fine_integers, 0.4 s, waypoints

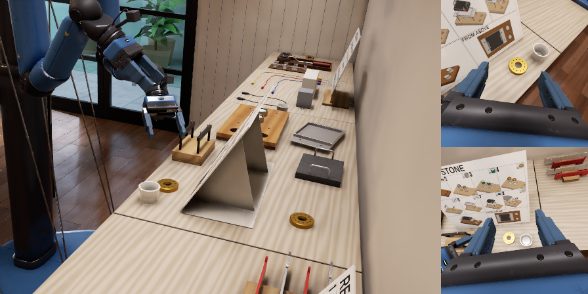R 497 -313 322, 77 6 -64, 7 -100 0, 70. L 482 -154 129, 51 -65 -57, -79 -62 0, 87. Base. Camera 905 -1293 603, -20 90 -38, 96 26 10
49660,-31322,32180,-28172,-1022,-13165,7044,48222,-15427,12852,22183,-10857,11714,8679,0,0,0

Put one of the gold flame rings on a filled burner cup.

49683,-31297,32197,-28166,-1027,-13165,7044,49433,-19950,7501,21872,-11125,11605,8679,-17,-5,1
